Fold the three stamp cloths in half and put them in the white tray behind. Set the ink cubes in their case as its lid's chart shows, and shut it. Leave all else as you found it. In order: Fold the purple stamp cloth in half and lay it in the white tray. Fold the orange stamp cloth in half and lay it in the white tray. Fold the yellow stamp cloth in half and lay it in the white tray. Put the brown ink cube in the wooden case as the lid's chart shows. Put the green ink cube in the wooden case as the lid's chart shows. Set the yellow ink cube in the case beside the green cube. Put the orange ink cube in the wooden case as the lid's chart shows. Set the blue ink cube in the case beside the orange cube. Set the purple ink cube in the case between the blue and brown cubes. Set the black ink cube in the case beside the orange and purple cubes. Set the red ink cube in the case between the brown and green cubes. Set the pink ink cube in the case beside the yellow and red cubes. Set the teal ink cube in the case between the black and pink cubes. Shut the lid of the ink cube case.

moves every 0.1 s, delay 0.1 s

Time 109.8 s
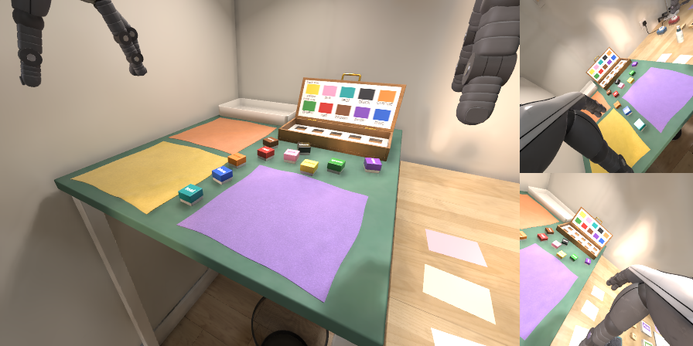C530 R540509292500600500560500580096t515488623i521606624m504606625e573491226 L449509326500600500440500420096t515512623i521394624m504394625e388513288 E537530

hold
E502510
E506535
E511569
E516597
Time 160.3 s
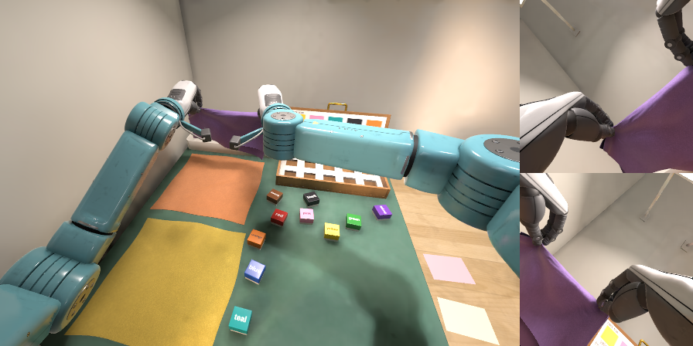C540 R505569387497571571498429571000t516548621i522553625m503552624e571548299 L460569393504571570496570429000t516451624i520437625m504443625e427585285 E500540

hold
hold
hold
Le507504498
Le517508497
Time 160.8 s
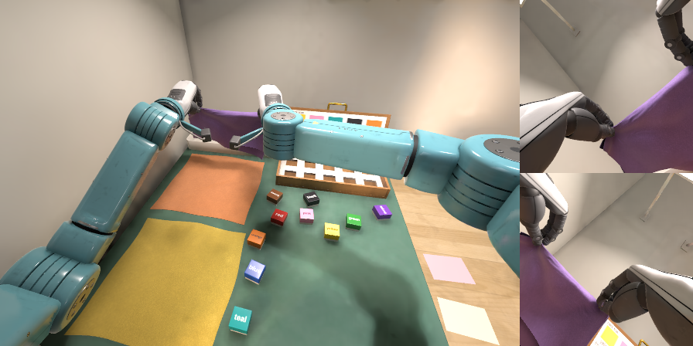C540 R505569387497571571498429571000t516548621i522553625m503552624e571548299 L460569393504571570496570429000t516451624i520437625m504443625e427585285 E500540

Le523510497
Le524509496
hold
Le508502499
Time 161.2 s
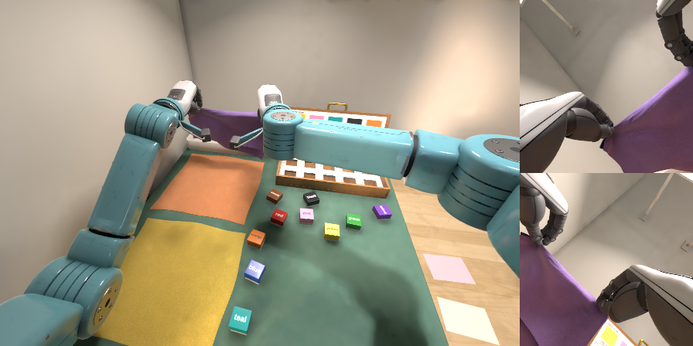C540 R505569387497571571498429571000t516548621i522553625m503552624e571548299 L460569393504571570496570429000t516451624i520437625m504443625e435589284 E500540

hold
hold
hold
hold
R499501511501500500500 L500501512501500500500e493492506
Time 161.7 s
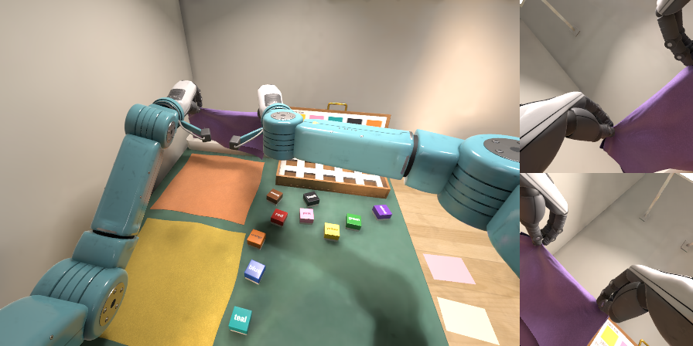C540 R505569387497571571498429571000t516548621i522553625m503552624e571548299 L460569393504571570496570429000t516451624i520437625m504443625e437589283 E500540

R498503523 L499503525502500500500e488482512
R497504531502500500500 L497504534503500500500e492475516
R497503533503500500500 L497503535503500500500
R498503531503500500500 L498502533503500500500
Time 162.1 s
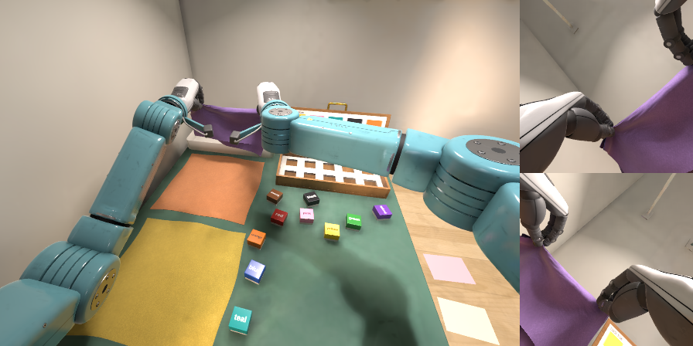C540 R504569395497570572498428570000t516548621i522553625m503552624e565549299 L460570402504569572496572431000t516451624i520437625m504443625e434583288 E500540

R498503526503500500500 L499503529
R499502516 L499502518502500500500
hold
hold
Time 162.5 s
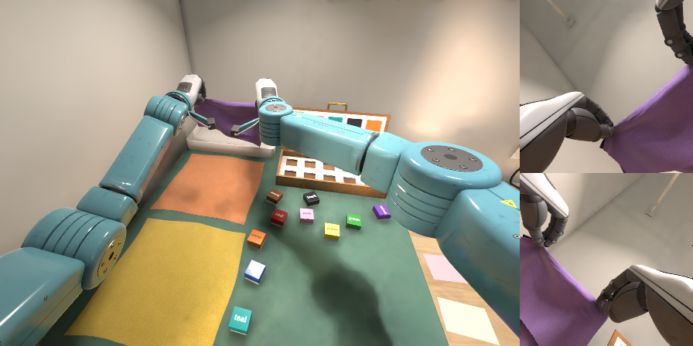C540 R504571406498567574498426567000t516548621i522553625m503552624e554550299 L459571414503567574496574433000t516451624i520437625m504443625e438573293 E500540

hold
hold
B507499500
B521497500
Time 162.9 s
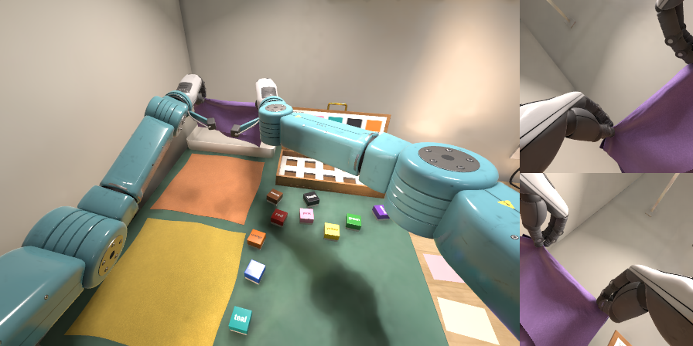C540 R504571406498567574498426567000t516548621i522553625m503552624e554551299 L459571414503567574496574433000t516451624i520437625m504443625e439573294 E500540

B535495500
B540495501
B535496501
B520497500
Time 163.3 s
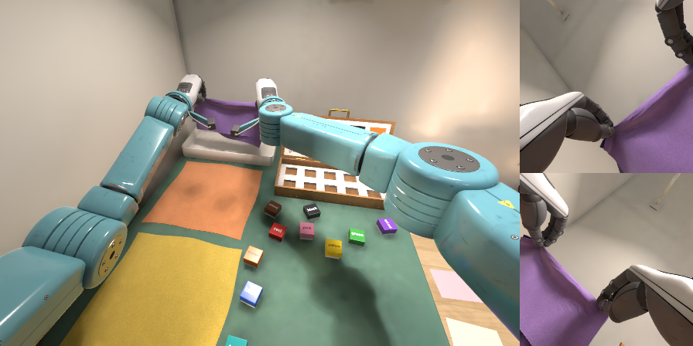C540 R504571406498567574498426567000t516548621i522553625m503552624e554551301 L459571414503567574496574433000t516451624i520437625m504443625e439573296 E500540

R499497497 L500497497
hold
hold
hold
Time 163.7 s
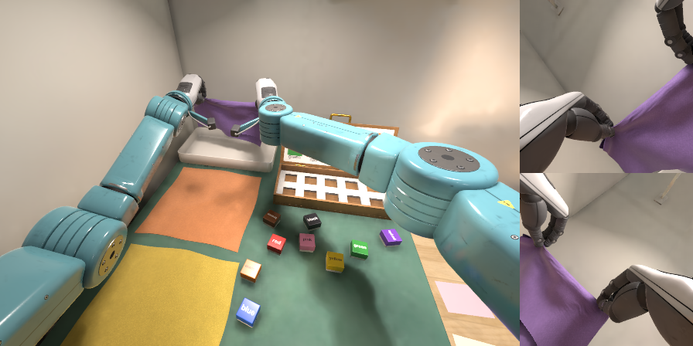C540 R504570406498567574498426567000t516548621i522553625m503552624e553551299 L459570414503567574496575433000t516451624i520437625m504443625e438573294 E500540

hold
hold
hold
hold
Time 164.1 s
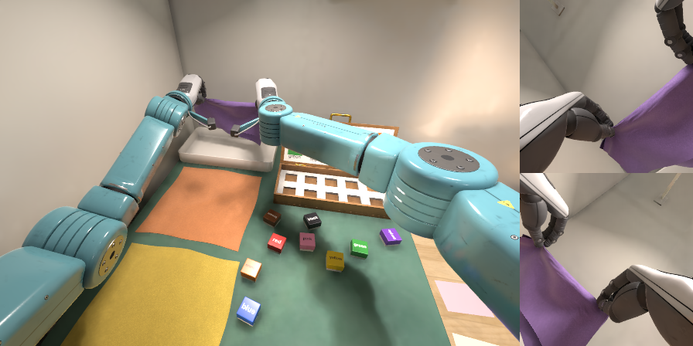C540 R504571406498567574498426567000t516548621i522553625m503552624e554551299 L459571414503567574496574433000t516451624i520437625m504443625e439573294 E500540

hold
hold
hold
hold
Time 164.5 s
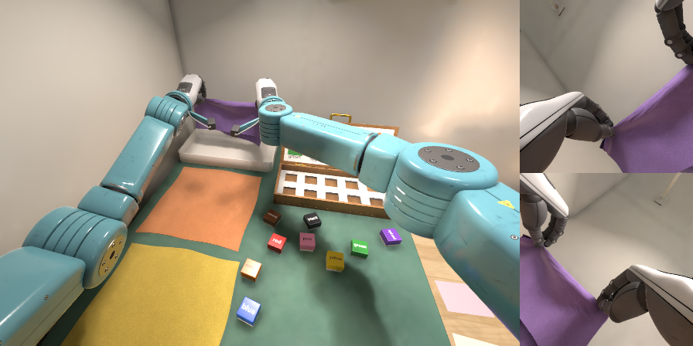C540 R504571406498567574498426567000t516548621i522553625m503552624e554551299 L459571414503567574496574433000t516451624i520437625m504443625e439573294 E500540

hold
hold
hold
hold
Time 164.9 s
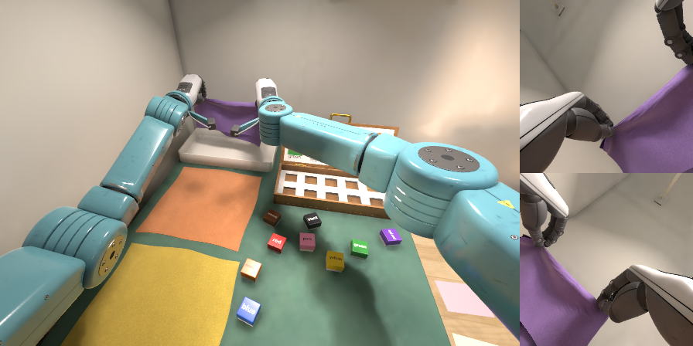C540 R504571406498567574498426567000t516548621i522553625m503552624e554551299 L459571414503567574496574433000t516451624i520437625m504443625e439573294 E500540

hold
hold
hold
hold
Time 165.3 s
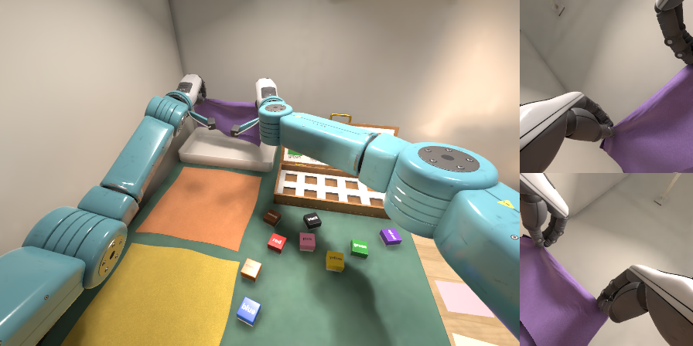C540 R504571406498567574498426567000t516548621i522553625m503552624e554551299 L459571414503567574496574433000t516451624i520437625m504443625e439573294 E500540

hold
hold
hold
hold
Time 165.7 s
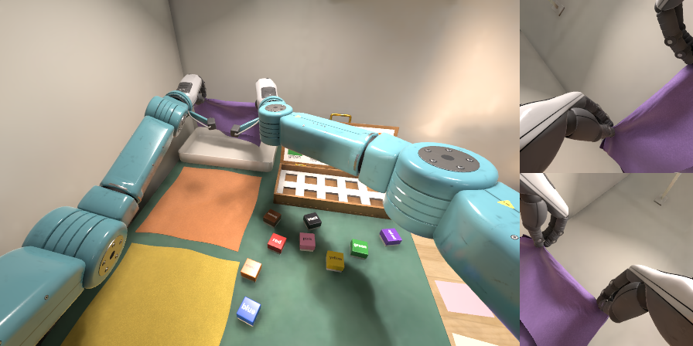C540 R504571406498567574498426567000t516548621i522553625m503552624e554551299 L459571414503567574496574433000t516451624i520437625m504443625e439573294 E500540

R503500499 L503500500 B500500501
R509500498500501500500 L509500500500501500500 B501501505
R516500497500502500500 L517500500500502500500 B502502510
R521500496500503500500 L522500500500503500500 B504502514
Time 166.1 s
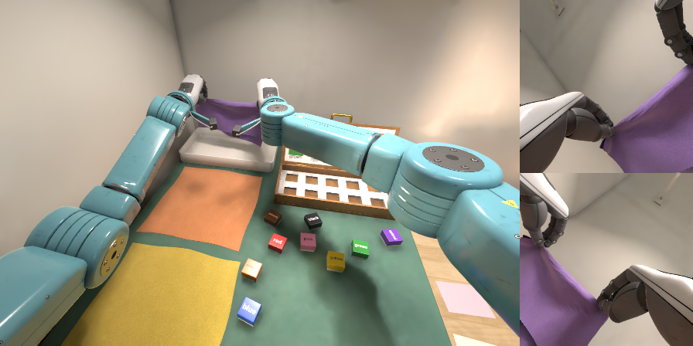C540 R505571405498567574498426567000t516548621i522553625m503552624e556551299 L460571414504567574496574433000t516451624i520437625m504443625e439573294 E500540

R523500495500503500500 L525500500500503500500 B504502516
R523500496500503500500 L524500500500503500500 B504502515
R518500496500503500500 L518500499500503500500 B503501511
R510500497 L509500499 B502501506
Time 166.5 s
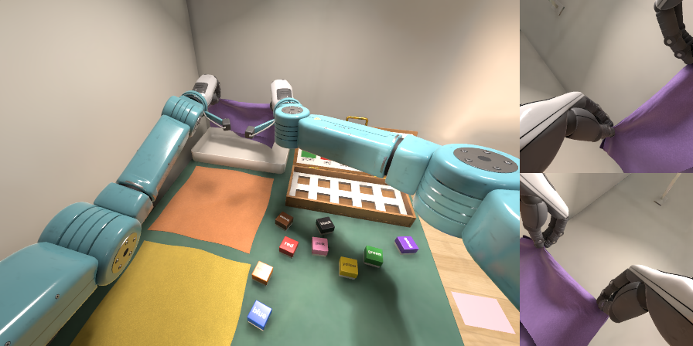C540 R515571403501567574501426567000t516548621i522553625m503552624e565551299 L470571414507567574493574433000t516451624i520437625m504443625e444571294 E500540

R504500499 L504500500
hold
hold
hold
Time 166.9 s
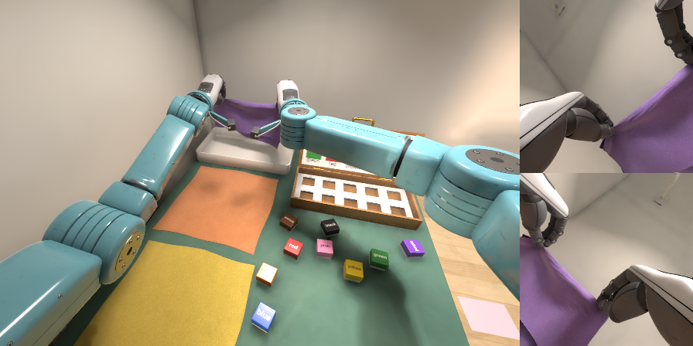C540 R517571403502567574502426567000t516548621i522553625m503552624e568551299 L473571414508567574492574434000t516451624i520437625m504443625e446571294 E500540

hold
R500500500
R501501502 L501502500
R503505508501500500500 L502508501
